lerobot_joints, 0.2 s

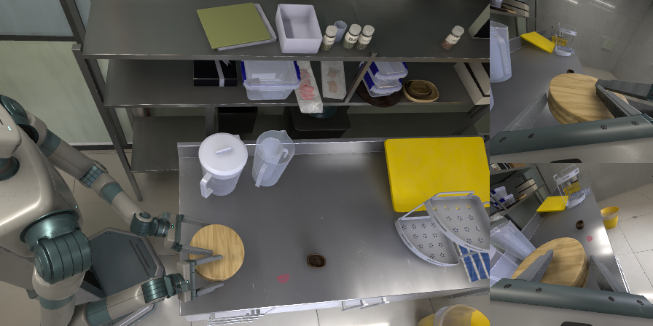R joints -28 4 26 137 -159 52 28, 429 -422 217, 86 -17 -49, -43 -76 -49, 91. L joints 17 -4 -75 101 148 54 73, 460 -297 216, 73 -60 -34, -47 -79 38, 123. Torso joints 922. Camera 249 -605 1523, 35 34 -87, 82 -56 11
{"right_j1.pos": -27.7, "right_j2.pos": 3.5, "right_j3.pos": 26.0, "right_j4.pos": 137.1, "right_j5.pos": -159.0, "right_j6.pos": 51.6, "right_j7.pos": 28.3, "right_grip.pos": 71, "left_j1.pos": 16.8, "left_j2.pos": -3.6, "left_j3.pos": -74.9, "left_j4.pos": 100.6, "left_j5.pos": 148.2, "left_j6.pos": 54.5, "left_j7.pos": 72.8, "left_grip.pos": 96, "t1.pos": 921.8}

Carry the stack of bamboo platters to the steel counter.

{"right_j1.pos": -27.7, "right_j2.pos": -3.0, "right_j3.pos": 29.5, "right_j4.pos": 134.8, "right_j5.pos": -156.2, "right_j6.pos": 48.0, "right_j7.pos": 24.7, "right_grip.pos": 68, "left_j1.pos": 19.9, "left_j2.pos": -3.5, "left_j3.pos": -78.0, "left_j4.pos": 95.7, "left_j5.pos": 152.5, "left_j6.pos": 45.0, "left_j7.pos": 74.8, "left_grip.pos": 92, "t1.pos": 921.9}
